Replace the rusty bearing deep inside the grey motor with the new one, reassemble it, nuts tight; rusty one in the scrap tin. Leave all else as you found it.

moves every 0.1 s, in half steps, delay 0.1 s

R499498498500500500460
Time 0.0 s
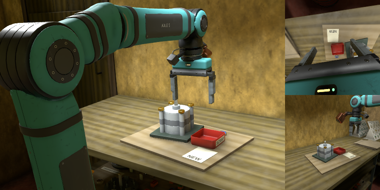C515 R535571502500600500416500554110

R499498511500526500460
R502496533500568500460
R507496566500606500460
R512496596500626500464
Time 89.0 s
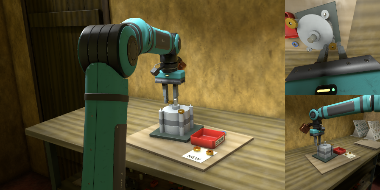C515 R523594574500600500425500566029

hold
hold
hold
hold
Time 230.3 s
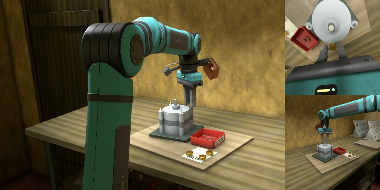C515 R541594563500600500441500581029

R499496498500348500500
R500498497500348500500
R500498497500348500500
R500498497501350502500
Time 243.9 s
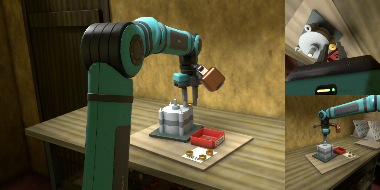C515 R541594563500600500586500550029

R499496498500356500500
R500496497502356499500
R500496497502356499500
R500498497502356499500
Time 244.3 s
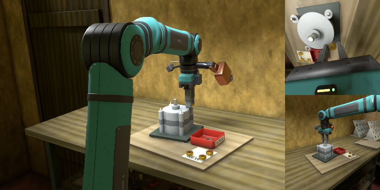C515 R541594563500600500524500597029

R499498498500356500500
R499498498500356500500
R499498498500356500500
R500498497501356502500
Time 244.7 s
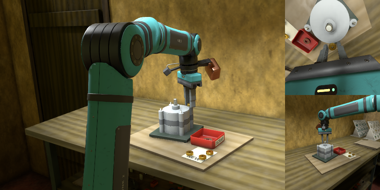C515 R541594563500600500448501585029

R500498497501356502500
R500496497501356502500
R500496497500356500500
R500496497500356500500
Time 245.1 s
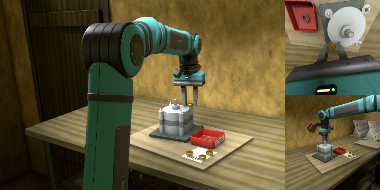C515 R541594563500600500405500532029

R500498497500356500500
R499498498501356502500
R499498498501356502500
R499498498501356502500
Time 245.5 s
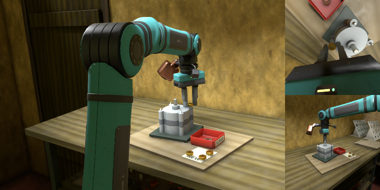C515 R541594563500600500416500446029

R500498497500356500500
R500498497500356500500
R502496499500356500500
R500496500500356500500
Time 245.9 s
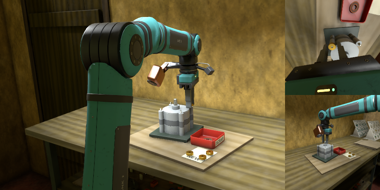C515 R541594563500600501470501404029

R500496500500356500500
R499498498499362498500
R500498497499400498500
R500498497499442498500
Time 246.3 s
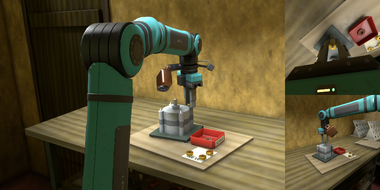C515 R541594563500600500552500414029

hold
hold
hold
hold
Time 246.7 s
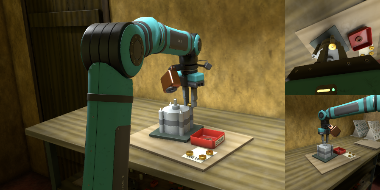C515 R541594563500600500560500420029

R499498498500508500471
R499498498500522500500
R499498498500558500500
R499498498500596500500
R499498498501624502500
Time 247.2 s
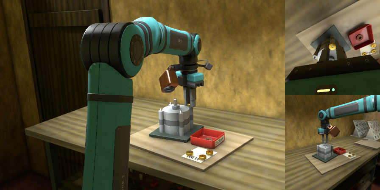C515 R541594563500600500551500414020

R500498497501636502500
R500498497500640500500
R500498497500640500500
R500498497500642500500
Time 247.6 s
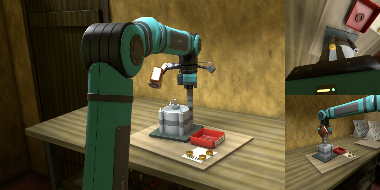C515 R541594563500600500474500404020

R499498496500642500500
R499498496500642500500
R499498496500642500500
R499498496500642500500
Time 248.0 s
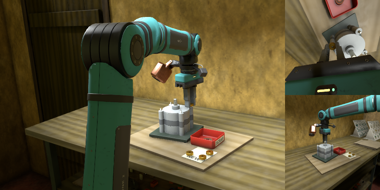C515 R541594563500600500419500442020

R499498496500642500500
R499498496500642500500
R499498496500642500500
R499498496500642500500
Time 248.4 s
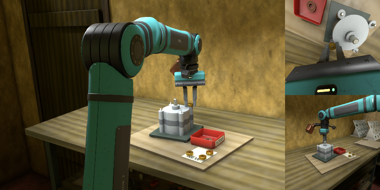C515 R541594563500600500401500517020

R499498496500642500500
R497498497500642500500
R497498497500642500500
R497498497500642500500
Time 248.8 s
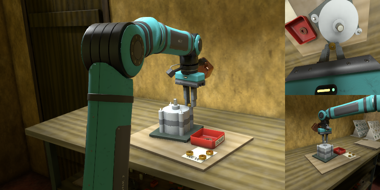C515 R541594563500600500450500587020

R497498497500642500500
R497498497500642500500
R497498497498642501500
R497498497498644501500
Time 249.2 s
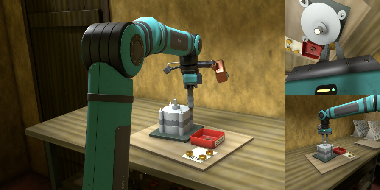C515 R541594563500600501516499599020

R497498497498638501500
R497498497500610500500
R497498497500576500500
R497498497500544500500
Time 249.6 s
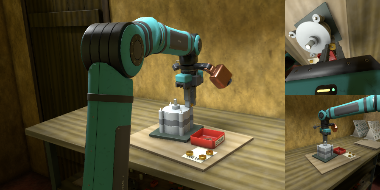C515 R541594563500600500578500563020

hold
hold
hold
hold
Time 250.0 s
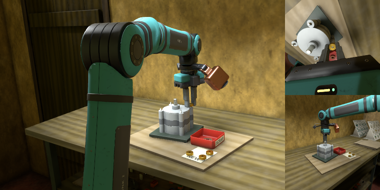C515 R541595563500600500587499549021

hold
R497498497500502500510
hold
hold
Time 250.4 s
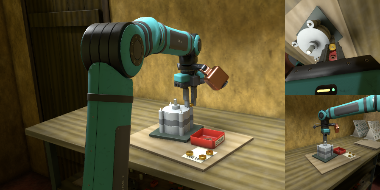C515 R541595563500600500588500548031

hold
R502486496
R502470490500496500500
R505458466500480500500
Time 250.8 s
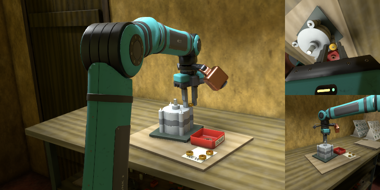C515 R541594563500600500588500547031

R508458430500452500500
R513466396500428500500
R514480373500414500500
R517494361500408500500
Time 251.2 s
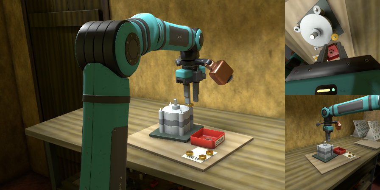C515 R542588552500600500573500569031

R517506358500406500500
R517518358500404500500
R515530359500404500500
R516548366500404500500
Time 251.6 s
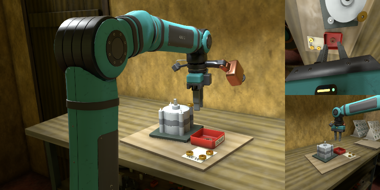C515 R545589533500600500535500594031

R514566376499406498500
R511582397499406498500
R508592421499406498500
R505588448500404500500
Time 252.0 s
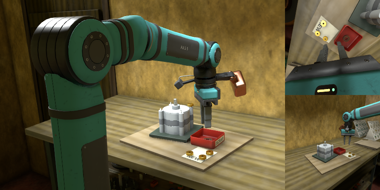C515 R548600511500600500477500597031

R502574472500404500500
R501552486500420500500
R499532493502448499500
hold
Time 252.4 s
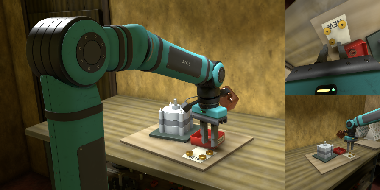C515 R548612506500600500434500575031

hold
R499500498
hold
hold
R499506498
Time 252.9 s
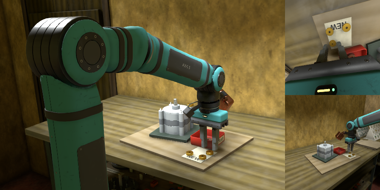C515 R548614506500600500429500570031

R497514497
R497520497
R496522498
R497520500
